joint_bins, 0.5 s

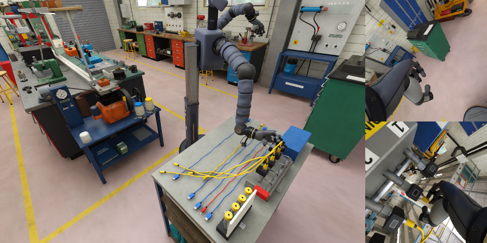R joints -30 84 -64 69 -41 -84 103, 135 -845 192, 4 -100 5, 100 4 1, 12, tips 17 28 106, 18 67 108, 6 42 76, -10 40 62, -22 39 57. L joints 122 17 -81 113 88 -99 95, 411 -22 546, 0 0 -100, -100 0 0, 13, tips 17 -27 106, 17 -67 107, 6 -43 74, -10 -40 66, -21 -39 60. Torso joints 895. Base. Camera -421 -1331 807, 13 80 -59, 98 -19 -4

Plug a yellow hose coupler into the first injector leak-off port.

125 137 127 149 136 119 126 35 128 128 128 128 128 128 128 128 128 128 128 130 128 128 129 128 128 128 128 128 128 128 35 128 128 128 128 128 128 128 128 128 128 128 128 128 128 128 128 128 128 128
